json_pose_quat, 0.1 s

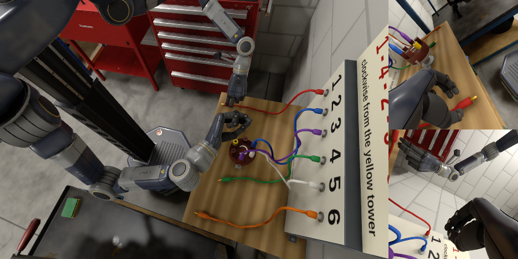R 558 -5 1076, 87 48 -11, -47 87 13, 0, tips 15 45 121, 24 52 126, 5 50 125, -10 41 60, -21 40 55. L 468 217 848, -9 -1 -100, -9 100 0, 27, tips 15 -26 124, 24 -68 125, 7 -68 125, -10 -40 66, -21 -39 59. Base. Camera 546 -274 1586, -24 37 -90, 95 30 -13
{"right": {"position": [0.558, -0.005, 1.076], "rotation": [0.634, -0.137, 0.731, 0.210], "gripper": 0.000, "thumb": [0.015, 0.045, 0.121], "index": [0.024, 0.052, 0.126], "middle": [0.005, 0.050, 0.125], "ring": [-0.010, 0.041, 0.060], "little": [-0.021, 0.040, 0.055]}, "left": {"position": [0.468, 0.217, 0.848], "rotation": [0.044, 0.044, -0.998, 0.002], "gripper": 0.027, "thumb": [0.015, -0.026, 0.124], "index": [0.024, -0.068, 0.125], "middle": [0.007, -0.068, 0.125], "ring": [-0.010, -0.040, 0.066], "little": [-0.021, -0.039, 0.059]}, "base": [0.000, 0.000, 0.000]}

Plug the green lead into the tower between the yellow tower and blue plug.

{"right": {"position": [0.555, -0.006, 1.076], "rotation": [0.623, -0.140, 0.742, 0.206], "thumb": [0.014, 0.044, 0.122], "index": [0.024, 0.051, 0.124]}, "left": {"gripper": 0.028, "thumb": [0.015, -0.025, 0.125], "middle": [0.006, -0.069, 0.125], "little": [-0.021, -0.039, 0.060]}}
